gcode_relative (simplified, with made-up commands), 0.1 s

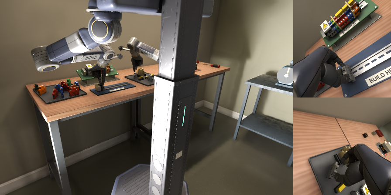R 523 -267 900, 2 -2 -100, 61 -79 3, 22, tips 15 21 124, 15 73 125, 6 44 74, -10 40 66, -22 39 60. L 422 78 886, 4 0 -100, -100 1 -4, 14, tips 15 -26 125, 15 -64 126, 7 -45 63, -10 -43 57, -22 -42 51. Base. Camera -572 562 1235, 69 -61 -39, -65 -76 3

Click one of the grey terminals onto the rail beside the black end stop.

T1 G91 G1 X0.4 Y0.0 Z-7.4 A0.0 B0.0 C0.0 S22.3
T2 G91 G1 X0.0 Y0.0 Z0.0 A0.0 B0.0 C0.0 S16.0
T2 M100 (thumb) 0.0 1.5 0.0
T2 M100 (index) 0.0 -2.1 0.0
